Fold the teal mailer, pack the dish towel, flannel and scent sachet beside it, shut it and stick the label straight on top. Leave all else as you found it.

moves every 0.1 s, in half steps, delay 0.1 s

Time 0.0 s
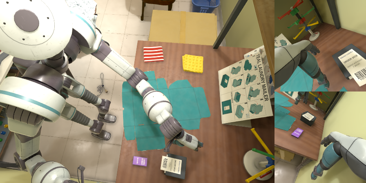C566 R450752222499600500597501475119t521486652i530630654m506630655e332750263 L559749278501600501403500525119t521514652i530370654m506370654e490740383

hold
L497492526499508502500e507502533
L489482567496518507500e532490595
L486476601493524512500e550474644
L486472614492528515500e534476646
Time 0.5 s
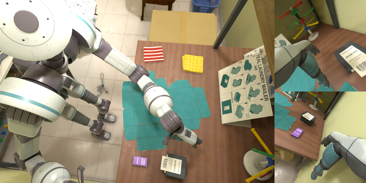C566 R450752221499600500597501475119t521486652i530630654m506630655e332750263 L557747286498600499406498533119t521514652i530370654m506370654e493739391

L485472612490528515500e508488626
L484474606492528515500
L484474606492528515500
L486474608492528517500
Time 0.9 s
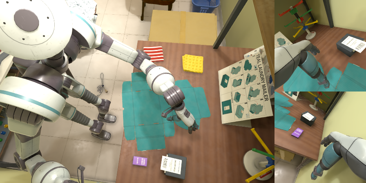C566 R450752222499600500597501475119t521486652i530630654m506630655e332749263 L553742308489599495414493551119t521514652i530370654m506370654e496736418

L487474609492528517500
L487472609492528515500
L484474608494528514500
L484472608494528514500
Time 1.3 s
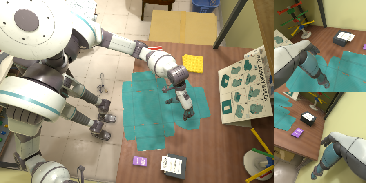C566 R450752222499600500597501475119t521486652i530630654m506630655e332749263 L549736333477597492429489569119t521514652i530370654m506370654e492733443

L486474608492528517500
L486474608492528517500
L486474608494528514500
L486474608494528514500
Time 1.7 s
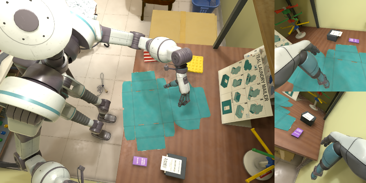C566 R450752222499600500597501475119t521486652i530630654m506630655e332749263 L546731354466594493445487583119t521514652i530370654m506370654e487728459

L486474608492528515500
L486474608492528517500
L486474608494528514500
L486474608494528514500
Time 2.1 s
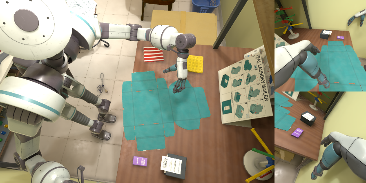C566 R450752222499600500597501475119t521486652i530630654m506630655e332749263 L542725376457590495463488592119t521514652i530370654m506370654e483722472

L484476606494530516500e489454557
L485474606494530516500e491436567
L491478579495522512500e494440555
L495488541
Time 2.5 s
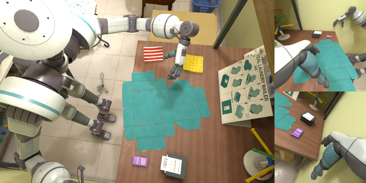C566 R450752222499600500597501475119t521486652i530630654m506630655e332749263 L539720396449586499482490598119t521514652i530370654m506370654e480711484

hold
hold
hold
B497500501
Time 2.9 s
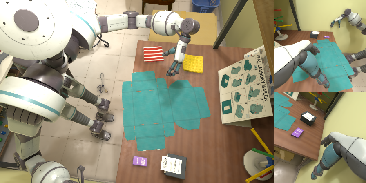C566 R450752222499600500597501475119t521486652i530630654m506630655e332749263 L538720397448585500484490598119t521514652i530370654m506370654e480710485

B489502502
B478503505
B467504507
B457505509
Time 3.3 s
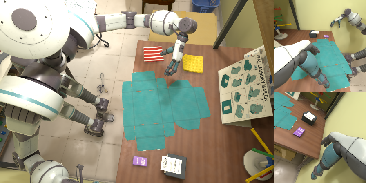C566 R445753225499600500597501476119t521486652i530630654m506630655e326749265 L532720402447585500483489598119t521514652i530370654m506370654e471710489

B448507511
B441508513
B435508514
B432508515
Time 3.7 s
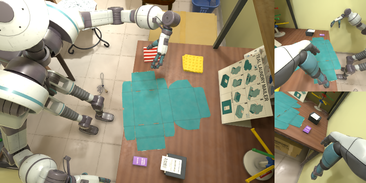C566 R427752236499600500598501479119t521486652i530630654m506630655e307749271 L507720416447585498479490597119t521514652i530370654m506370654e445710500

B430509515
B430509515
B432508515
B436507514
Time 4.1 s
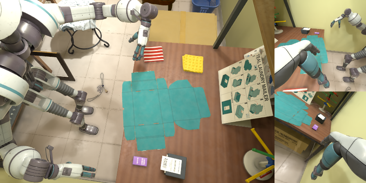C566 R405752249499600500599501483119t521486652i530630654m506630655e284749279 L477720432448585495475490596119t521514652i530370654m506370654e411710513

B442507513
B449507511
B457506510
B467504507
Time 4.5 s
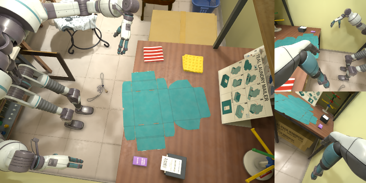C566 R388752258499600500599501487119t521486652i530630654m506630655e266749284 L454720443448585493471490595119t521514652i530370654m506370654e385710522

B478503505
B489501502
hold
hold
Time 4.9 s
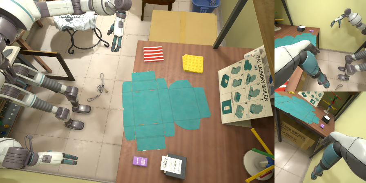C566 R383752260499600500599500488119t521486652i530630654m506630655e261749285 L447720446448585493471490595119t521514652i530370654m506370654e378710524

hold
hold
hold
hold
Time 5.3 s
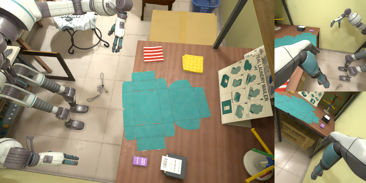C566 R384752260499600500599501488119t521486652i530630654m506630655e261749285 L448720446448585493471490595119t521514652i530370654m506370654e379710524

hold
hold
R500502500 L500504500
R498512501e485494483 L498514501e500512500
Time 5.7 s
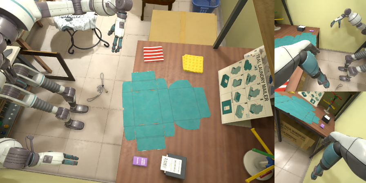C566 R384752260499600500599501488119t521486652i530630654m506630655e261749285 L448720445448585493471490595119t521514652i530370654m506370654e378710524

R496530501501500502500e472492466 L498530501501500502500e501530502
R496544501e469498461 L498546501e503546503
R498552501e470506467 L500552500e501550504
R500554500e474510472 L500556500e501552504
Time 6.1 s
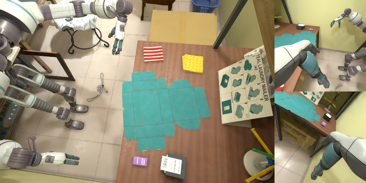C566 R383759260498600500599502488119t521486652i530630654m506630655e257749280 L447727446447585493471489595119t521514652i530370654m506370654e378716525

R500552500e479516477 L500550500e503550503
R500548500e484518480 L500546500e503548503
R502544499e489520482 L500542500e503546503
R502538499e491520484 L502538499e502544501
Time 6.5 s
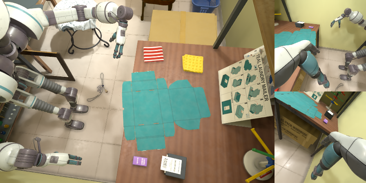C566 R383770260498600500599502488119t521486652i530630654m506630655e252751274 L447738446447585493471489595119t521514652i530370654m506370654e378726525

R502538499e491518484 L502538499e502540501
R500540500e489516484 L500540500e502540501
R501542502e489516484 L500540500e501540504
R502540499e489514482 L500538500e503540503
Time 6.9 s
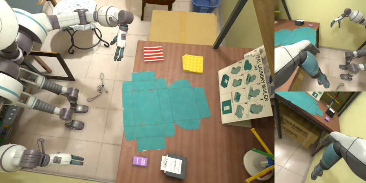C566 R383779260498600500599502488119t521486652i530630654m506630655e250756270 L448747446447585493471489595119t521514652i530370654m506370654e379737526

R502532499499500498500e490512480 L502530499499500498500e503536503
R502520499e492504477 L502518499e505528505
Re495496483
L500500500
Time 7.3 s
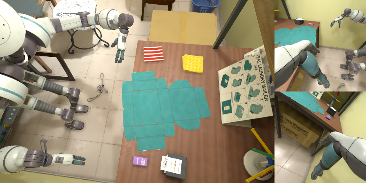C566 R384784260499600500599501488119t521486652i530630654m506630655e248757266 L448752446448585493471490595119t521514652i530370654m506370654e380743527

hold
hold
hold
Re502510508
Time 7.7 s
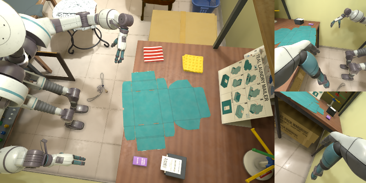C566 R384784260499600500599501488119t521486652i530630654m506630655e248757266 L448751446448585493471490595119t521514652i530370654m506370654e380742527

Re513538532
Re525562553
Re534572563
Re540570562
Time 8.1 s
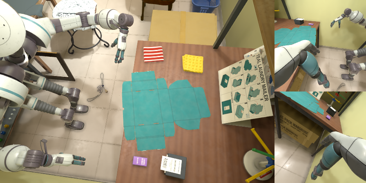C566 R384784260499600500599501488119t521486652i530630654m506630655e251763271 L448751445448585493471490595119t521514652i530370654m506370654e380742527

R501500498e544568563
Re549564563
R500500500e550560563
Re554558562
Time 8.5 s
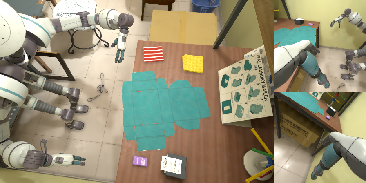C566 R384784259499600500599501488119t521486652i530630654m506630655e259777285 L448752445448585493471490595119t521514652i530370654m506370654e380742527

Re552548554
hold
hold
hold
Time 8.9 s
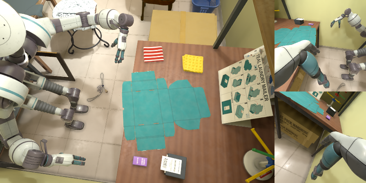C566 R384784260499600500599501488119t521486652i530630654m506630655e268787295 L448752446448585493471490595119t521514652i530370654m506370654e380742527

hold
Lt518489503i501493497m500497500
Lt556457498i503479490m500483497
Lt572421477i506462476m500471493
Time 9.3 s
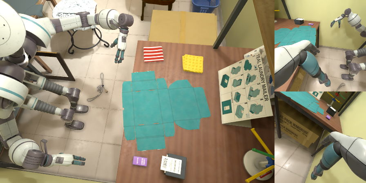C566 R384784260499600500599501488119t521486652i530630654m506630655e268787295 L448752446448585493471490595115t547500655i531364651m506364654e380742527

Lt549397452i506463473m500457482
Lt501403444i504476480m501464480
Lt476438463m501478485
Lt478474486i501494494m500490490
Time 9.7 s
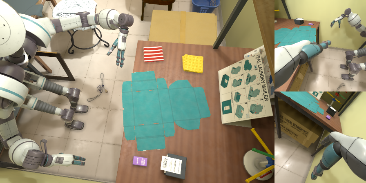C566 R384784260499600500599501488119t521486652i530630654m506630655e268786295 L448752445448585493471490595039t587382596i537329627m506317633e380742527

Lt490495500i501501500m500504503
Lt493507511i502513511m500557526
Lt486516518i503527520m501617505
Lt476523518i503524516m501620447
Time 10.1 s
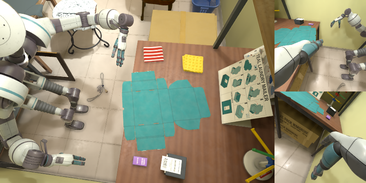C566 R384784260499600500599501488119t521486652i530630654m506630655e268786295 L448752446448585493471490595002t571384606i539341637m507382656e380742527

Lt475517511i501522512m501569425
Lt482512506
Lt492503499
Lt498504500m500499496
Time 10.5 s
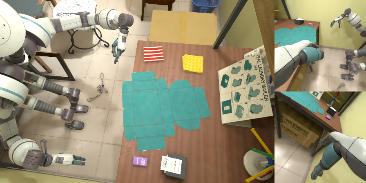C566 R384784260499600500599501488119t521486652i530630654m506630655e268786295 L448752446448585493471490595000t546401617i540362649m508451583e380742527

Li500501501
Rt518510503i501507497m500503500 Lt500503501
Rt556543498i503521490m500517497
Rt572580477i506538476m500529493
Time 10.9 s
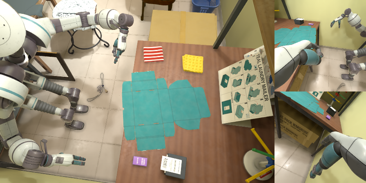C566 R384784260499600500599501488116t547500655i531636651m506636654e268786295 L448752446448585493471490595000t545404617i540364650m508450581e380742527

Rt549603452i506537473m501543482 Lt499500500
Rt501597444i504524480m501536480
Rt477562462m500525481
Rt478526486i501506494
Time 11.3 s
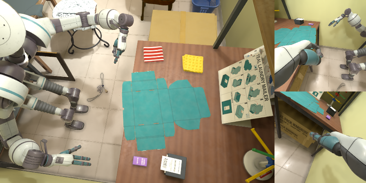C566 R384784260499600500599501488039t587618596i537671627m506684632e268787295 L448752446448585493471490595000t544404617i540364650m508450581e380742527

Rt489505501i501500500m500496504
Rt493492511i502488510m500449527
Rt486484518i503475519m501386510
Rt476477518i503470519m501378452
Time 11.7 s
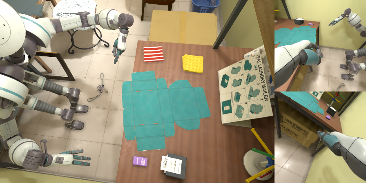C566 R384784260499600500599501488006t571616606i539659637m506624656e268786295 L448752446448585493471490595000t544404617i540364650m508450581e380742527

Rt473481511m501425429
Rt482489504i500487506m501479450
Rt492496499
Rt499497501m500500492
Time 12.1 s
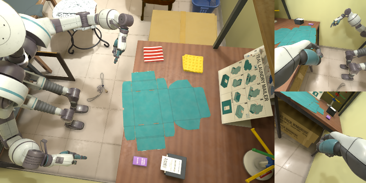C566 R384784260499600500599501488000t545598616i540637649m508549587e268786295 L448752446448585493471490595000t544404617i540364650m508450581e380742527

R504498501m500501494 L502500499
R539486506500498500500t500498501e541510476 L521502492501498496500
R578472512499494498500e583514446 L543504484502494491500
R601462520499492498500e606512432 L558504478501492489500
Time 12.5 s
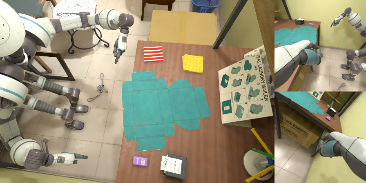C566 R391781261500600500599500489000t544596617i540636650m508550580e276788290 L452752444451587493469490594000t544404617i540364650m508450581e382743525

R603456528499492498500e610508432 L562506477502492491500
R601452528501492498500e616502439 L561504479503490489500
R601454526501492498500e618496445 L559504480503490487500
R602456526501492498500e617492451 L559504480503492487500
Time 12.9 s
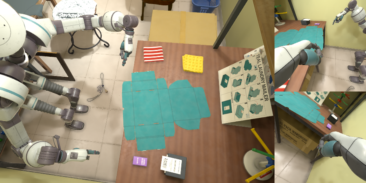C566 R412772267500600500600500495000t544596617i540636650m508550580e300788277 L465753440457590491462491592000t544404617i540364650m508450581e390744519

R602458526501492498500e617488459 L558506478503492489500
R604458525501492496500e616486468 L558506478503490489500
R604460525501492496500e613482475 L558506478501490487500
R604464525501492496500e612480484 L561506479501492487500
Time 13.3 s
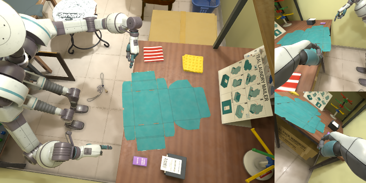C566 R434764272501600500600499501000t544596617i540636650m508550580e325785269 L478754435464593491456492589000t544404617i540364650m508450581e396745513

R607470527501492498500e608480493 L563508479503492487500
R609478526501492496500e602480501 L564508476503490487500
R611484526501492496500e595480507 L562510477503490487500
R609492528501492496500e591480512 L562512477502490485500
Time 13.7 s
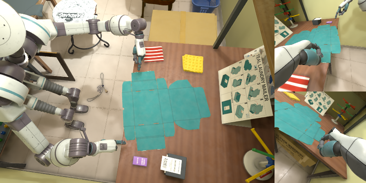C566 R456759277502600500600498506000t544596617i540636650m508550580e347780268 L491756430472596490450494586000t544404617i540364650m508450581e403745507

R611496527501492496500e586478518 L563512479502490485500
R611504527501492496500e581480523 L564514476503490487500
R613510527501490496500e578480526 L564514476503492487500
R611516527501490496500 L562516477503492487500
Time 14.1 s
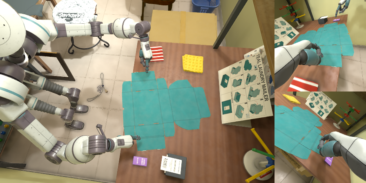C566 R479759283503600501599497513000t544596617i540636650m508550580e365775272 L504759426481598491444497583000t544404617i540364650m508450581e409745500

R611518527501492496500 L562514477503490487500
R609518528501492496500 L562514477503490487500
R611518527500492494500 L564516476503490487500
R611518527500492494500 L564518476503490487500
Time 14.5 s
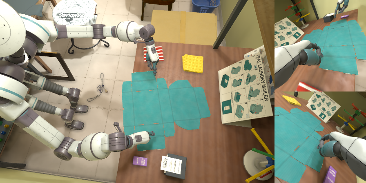C566 R502762288504600501598496518000t544596617i540636650m508550580e381769277 L518762421489599492439500579000t544404617i540364650m508450581e414745493

R611520527501492496500 L562516477502490485500
R611520527501492496500 L562516477502492485500
R611520527501492496500 L562518477503492487500
R612520529500492494500 L564516476503490487500
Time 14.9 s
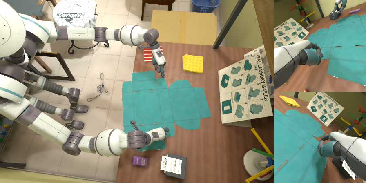C566 R525766294504600502597495524000t544596617i540636650m508550580e396759284 L531765416498600493434504575000t544404617i540364650m508450581e419745485

R607518527498492494500 L560516477503490487500
R570514520 L539510485
R527506509
R502504501501500496500 L501500502
